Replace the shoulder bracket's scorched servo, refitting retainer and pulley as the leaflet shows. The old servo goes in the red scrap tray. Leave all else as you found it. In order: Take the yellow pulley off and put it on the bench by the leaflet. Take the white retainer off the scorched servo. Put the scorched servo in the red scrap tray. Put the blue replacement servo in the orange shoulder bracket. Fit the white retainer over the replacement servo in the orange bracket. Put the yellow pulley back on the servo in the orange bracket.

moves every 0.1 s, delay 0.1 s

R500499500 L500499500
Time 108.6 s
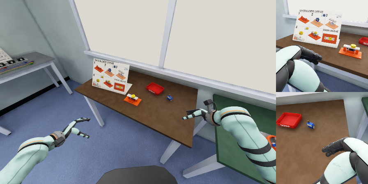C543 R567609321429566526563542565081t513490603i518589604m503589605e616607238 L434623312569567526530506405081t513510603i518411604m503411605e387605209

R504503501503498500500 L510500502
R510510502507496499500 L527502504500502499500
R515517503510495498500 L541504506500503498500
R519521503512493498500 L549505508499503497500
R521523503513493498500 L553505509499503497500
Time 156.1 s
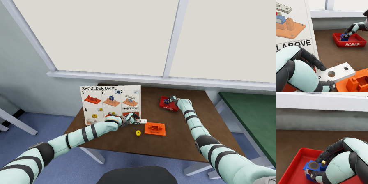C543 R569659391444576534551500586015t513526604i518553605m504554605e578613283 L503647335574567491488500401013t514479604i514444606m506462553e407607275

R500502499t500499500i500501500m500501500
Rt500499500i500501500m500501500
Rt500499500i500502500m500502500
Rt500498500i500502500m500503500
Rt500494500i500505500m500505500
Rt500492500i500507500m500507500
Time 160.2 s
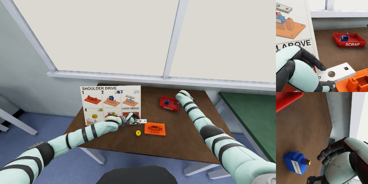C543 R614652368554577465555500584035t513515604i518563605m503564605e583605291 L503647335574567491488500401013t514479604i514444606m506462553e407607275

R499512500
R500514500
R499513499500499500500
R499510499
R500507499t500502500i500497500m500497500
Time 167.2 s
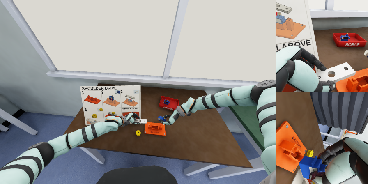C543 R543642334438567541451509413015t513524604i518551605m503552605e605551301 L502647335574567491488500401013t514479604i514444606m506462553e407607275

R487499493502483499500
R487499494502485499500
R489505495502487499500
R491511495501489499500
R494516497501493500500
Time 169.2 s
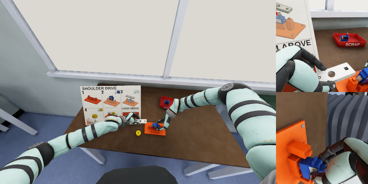C543 R535655330429568518488513402015t513524604i518551605m503552605e590561309 L503647335574567491488500401013t514479604i514444606m506462553e407607275

R501500496499500500500
R501499499496499501500
R501499501493499501500
R501500502491499501500
R500500503492499500500
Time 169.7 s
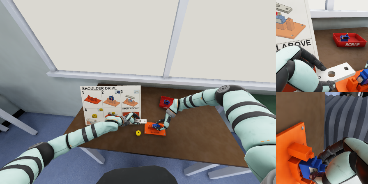C543 R536656330428569512489505401015t513524604i518551605m503552605e588563310 L503647335574567491488500401013t514479604i514444606m506462553e407607275

R499500502495499498500
R498500500498500496500
R497500499499500494500e496500501
R497501499500500492500
R497502499500500494500
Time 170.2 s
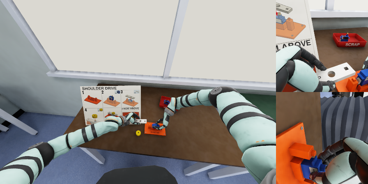C543 R535657331433574506490499401015t513524604i518551605m503552605e584566311 L503647335574567491488500401013t514479604i514444606m506462553e407607275

R497502499500500497500
R498503499
R500503499500500499500
R500503499
R500503499
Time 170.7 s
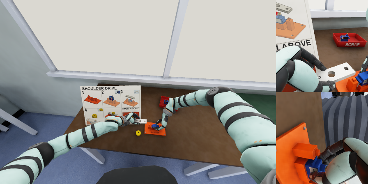C543 R534659331437577506490499401015t513524604i518551605m503552605e582567312 L503647335574567491488500401013t514479604i514444606m506462553e407607275

hold
hold
hold
Rt501509498i499494498m500497499 Lt503479493i502520493
R499498499t500501500i500499500m500499500
Rt500499500i500501500m500501500
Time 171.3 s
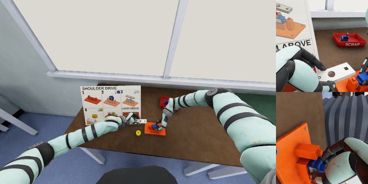C543 R535660331437577506490499401015t513524604i518551605m503552605e582568312 L503647335574567491488500401013t514479604i513444605m506462553e407607275

Rt500499500i500502500m500502500
Rt500498500i500502500m500503500
Rt500498500i500503500m500503500
Rt500492500i500509500m500509500
Rt500494500i500509500 Lt500480493
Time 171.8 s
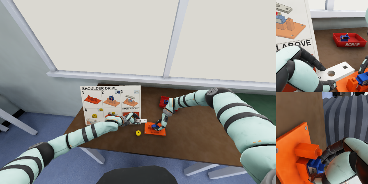C543 R534660331437577506490499401021t513521604i518554606m503555606e582568312 L503647335574567491488500401013t516479604i512444605m506462553e407607275

Rm500506500
hold
R500496499
R500487499
R502478498
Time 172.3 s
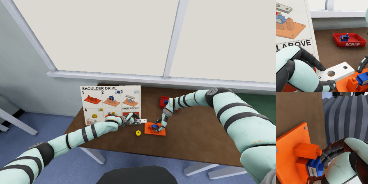C543 R534659331437577506490499401035t513515604i518563606m503563606e582567312 L503647335574567491488500401013t515478604i512444605m506462553e407607275

R507470498500501501500 Lt499480494
R517468497501503503500 L505499498501500501500
R533475495501505505500 L519499497502501502500
R544484493501506507500 L534498495504502504500
R546489493501506508500 L542498495505503505500
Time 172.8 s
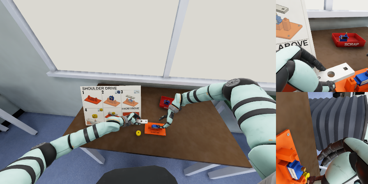C543 R543646330434575510485500401036t513515604i518563606m503563606e594555308 L506648335573568492488501401013t513479604i512444605m506462553e411608275

R543491494501505507500 L543499495504503505500e536508509
R537492495501505505500 L539499495504502504500e534506508
R529492495501504504500 L532501495504502504500
R523492496501503504500 L525503496503502503500
R517494497501503503500 L518504497502501502500
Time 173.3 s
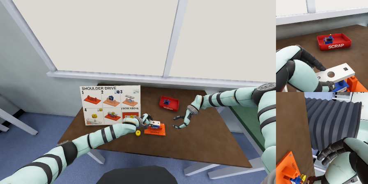C543 R563641328428566519475500403036t513515604i518563606m503563606e608553298 L527648332566575494482508402013t513479604i512444605m506462553e427613278

R508497497 L509506498
R502498498 L502507498
L498504499
L498500499
hold
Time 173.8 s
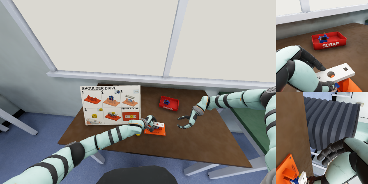C543 R569640327426564522472500404036t513515604i518563606m503563606e611553295 L532652332565576494481509402013t513479604i512444605m506462553e433614278

hold
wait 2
R498498499
hold
hold
R499499498
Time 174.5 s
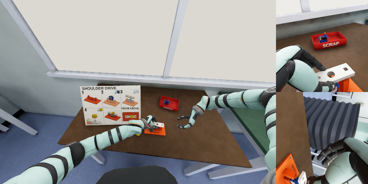C543 R569640327426564521472500404036t513515604i518563606m503563606e611553295 L532652332565576494481509402013t513479604i512444605m506462553e434614277

hold
hold
R499498499 L499500499498497500500
L499501499495493499500
L499502499495494499500
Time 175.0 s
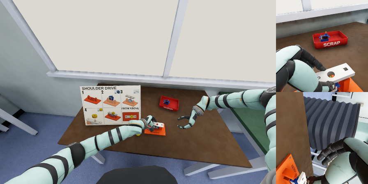C543 R569640327426564521472500404036t513515604i518563606m503563606e611553295 L532653332565576495484506401013t513479604i512444605m506462553e434615277

L499503499
L499503499
L499502499
L499502499
L499502499
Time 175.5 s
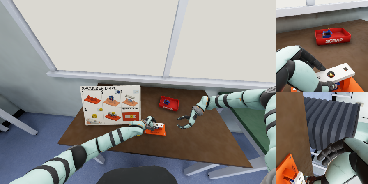C543 R569640327426564521472500404036t513515604i518563606m503563606e611553295 L532655332566575494488503401013t513479604i512444605m506462553e436616275

L500502499
L500503499
L499503499
L499502499
L499501499
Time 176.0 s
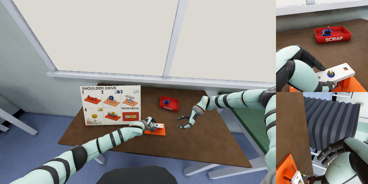C543 R569640327426564521472500404036t513515604i518563606m503563606e611553296 L532657332566575494488503401013t513479604i512444605m506462553e436617275

L499502499
hold
hold
L499498499
L499496499
hold
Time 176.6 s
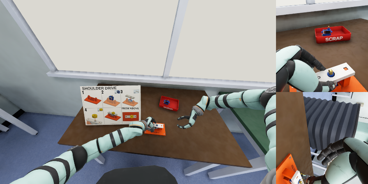C543 R569640327426564521472500404036t513515604i518563606m503563606e611553296 L532657332566575494488503401013t513479604i512444605m506462553e436617275

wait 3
L499497499
L499496499
hold
hold
L498498499t501484496i502515496
Lt501495499i501505499
Lt500501500i500499500
Lt500501500i500499500
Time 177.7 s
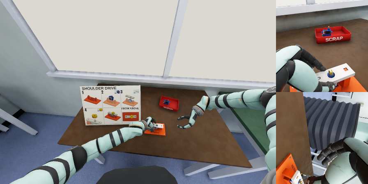C543 R568640327426564521472500404036t513515604i518563606m503563606e611553295 L532657332566575494488503401015t512480604i512443606m506462553e436617274

Lt500502500i500499500
L499497499t500499500i500501500
L499491499t500503500i500497500
L498484498t500508500i500491500m500501504
L490478496499500498500t500509500i500489499m500500505e485495504
L479476493499500496500m500500505e474495501
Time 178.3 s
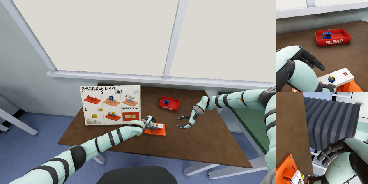C543 R568640327426564521472500404036t513515604i518563606m503563606e611553295 L531652332566575494488503401024t512486605i512436606m506463555e435617275

L465484489499500493500m500500505e461498491
L452495486498500490500
R498498498500500500500 L448501484497501489500m500501503
L451504485497501489500
L462514488498500491500
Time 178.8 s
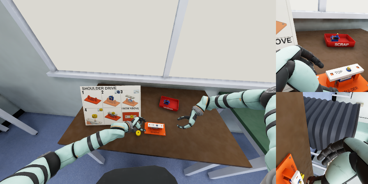C543 R569640327426564521472500404036t513515604i518563606m503563606e612553296 L510647326577564492488501401031t512491604i512431605m506464562e413615269

L474523492499500494500
L486526496499501497500
L494525498
L498520499
L499514498
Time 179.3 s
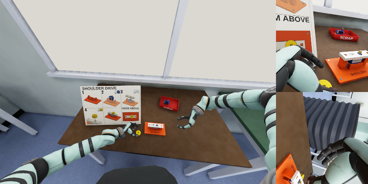C543 R569640327426564521472500404036t513515604i518563606m503563606e611554296 L500659323581558490488500401031t512491604i512431605m506464562e405614263

R499498499 L500507498
hold
hold
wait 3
L500499500
hold
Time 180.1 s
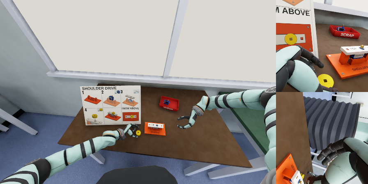C543 R569640327426564521472500404036t513515604i518563606m503563606e611554296 L501662323581558490488500401031t512491604i512431605m506464562e406615263

hold
L499499499
hold
L499500499
L500504500500500499500
L501508500
L500509500
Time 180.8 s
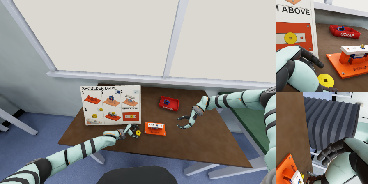C543 R569640327426564521472500404036t513515604i518563606m503563606e612554296 L501664323581557490488500401031t512491604i512431605m506464562e407615263

L500508499t501497500i501503500
L500505499t501495500i501505500
L499503499t500495500i500505500
L499501499t500496500i500505500
Lt500496500i500505500
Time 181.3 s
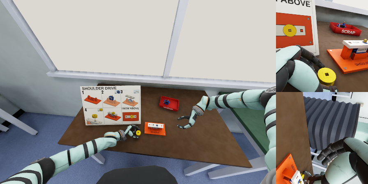C543 R569640327426564521472500404036t513515604i518563606m503563606e611554296 L501668323582557490488500401025t513487604i513435605m506464562e409616263

Lt499496500
Lt499496500i500504500
Lt499496500i500504500
Lt499495500
Lt499495500i500504501
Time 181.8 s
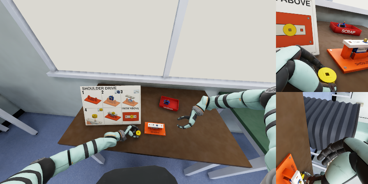C543 R569640327426564521472500404036t513515604i518563606m503563606e611554296 L501668323582557490488500401018t514483605i513441605m506464562e409616264

Lt499499499i500499500
Lt499495499i500505499
Lt500490498i501510497m500500498
L499498499t501487497i502513496m500500497
L499490499
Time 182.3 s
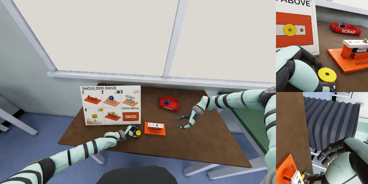C543 R569640327426564521472500404036t513515604i518563606m503563606e611554296 L501668324582557490488500401014t513480604i513443605m506464562e409616264

L499480499t500491498i501509498m500500497
L500469499t500495499i500505499
L501462499i500506499m500500497
L510461502500499499500t501493499i501508498e498496505
L521467505500498498500t501491498i501510498m500500497e511503506
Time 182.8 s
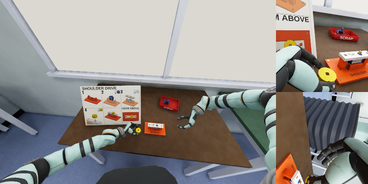C543 R569640327426564521472500404036t513515604i518563606m503563606e612554296 L501656323581557490488500401013t513479604i513443605m506464557e405614263

L533480507501497497500t500490498i501511497e528512505
L541492509501496497500t500491498i501509498
L540498509500496497500t500493498i501508498m500499499
L536499508500497498500t501491498i502509498m500499499
L532499506501497498500t501490498i501511497
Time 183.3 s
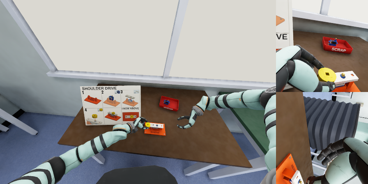C543 R569640327426564521472500404036t513515604i518563606m503563606e611554296 L519647328584554495493501400013t513479604i513443605m506463554e420619265

L527500505501497498500t501489498i501512497m500499499
L521502504t502487497i502513496
L516504503501498499500
L508506501t501488497
L502506499t500489497i501511497
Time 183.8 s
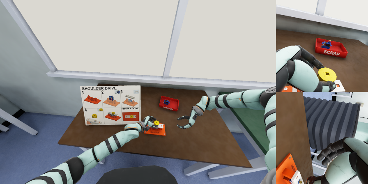C543 R568640327426564521472500404036t513515604i518563606m503563606e611554296 L533649331586551498497502400013t514479604i513444605m506462553e436623265

L499503499t500493498i501507498
Lt500495499i501505499
Lm500501501
hold
L500499499500499500500
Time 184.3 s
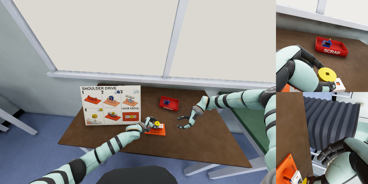C543 R568640327426564521472500404036t513515604i518563606m503563606e611554296 L534651332586551499498502400014t513479604i513443605m506462553e437623264

L500500498501495498500
L500501498502491497500
L500501498501492498500t501494499i501507498m500500501
L499501499t501493499i501508498
L499502499t501494499i500507498m500499500
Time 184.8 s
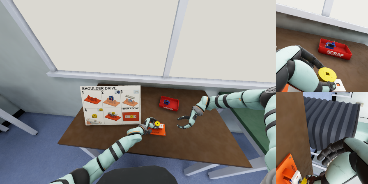C543 R568640327426564521472500404036t513515604i518563606m503563606e611554296 L534652332587549508507503400014t513479604i513443605m506463554e443627256

L499502500t501495499i500505499
L499502500
L499502499m500500501
L499503498i501506499
L499502498
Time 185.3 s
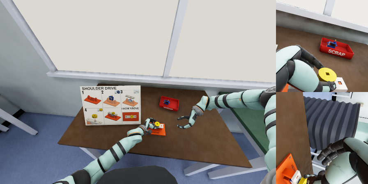C543 R568640327426564521472500404036t513515604i518563606m503563606e611554296 L534654332587549508508503400014t514480604i513443605m506462554e444627255

L499501499
L499501499
hold
hold
Lt499496499i500505499
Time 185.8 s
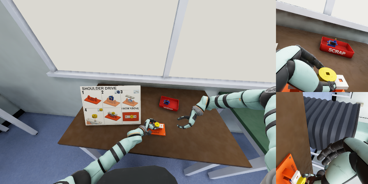C543 R568640327426564521472500404036t513515604i518563606m503563606e611554296 L534655332587549509508503400014t514479604i513443605m506462555e444627255

L499498499t500499500i500502500
Lt500501500i500499500
Lt500501500i500499500
L499498499t500502500i500498500
Lt500503500i500497500
Lt500506500i500494500m500500501
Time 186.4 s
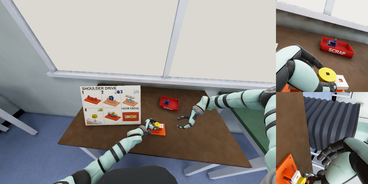C543 R568640327426564521472500404036t513515604i518563606m503563606e611554296 L534655332587549508508503400017t514481604i513441605m506462555e444627255

L500497499t499502500i500498500m500501504
L500491499t499506500i500494500m500501505
L498483499t499510500i500490500m500500505
L493474497t499509500m500500503e487500503
L487468494m499500502
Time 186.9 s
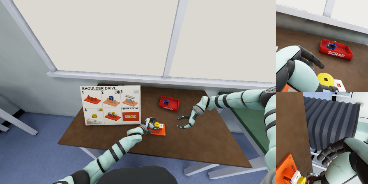C543 R568640327426564521472500404036t513515604i518563606m503563606e611554296 L533650332587549509508503400032t513491604i513430606m506463560e443627255

L478468490
L471470487m500500501
L471473486
L475477488
L480481490
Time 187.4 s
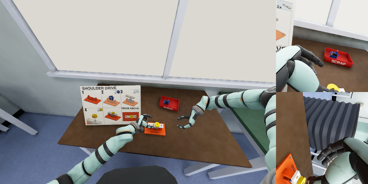C543 R568640327426564521472500404036t513515604i518563606m503563606e611553296 L521634326587549509508503400037t512495604i513427605m505463562e430627253

L484485492
L491491496
hold
L499498499
hold
hold
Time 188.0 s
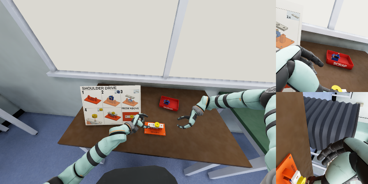C543 R568640327426564521472500404036t513515604i518563606m503563606e611553296 L516629324587549508508503400037t512495604i513427605m505463562e424626251

hold
hold
L498499498
hold
L499499499
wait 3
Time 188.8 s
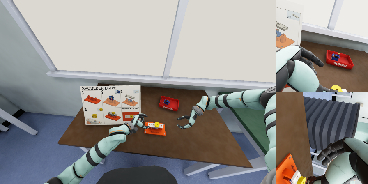C543 R569640327426564521472500404036t513515604i518563606m503563606e611553296 L515630324587549508508503400037t512495604i513427605m505463562e423626251

hold
hold
hold
hold
hold
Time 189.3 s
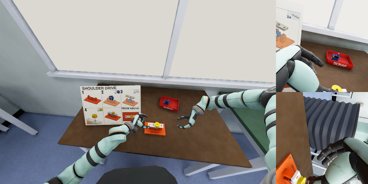C543 R568640327426564521472500404036t513515604i518563606m503563606e611553296 L515630324587549508508503400037t512495604i513427605m505463562e423626251

done
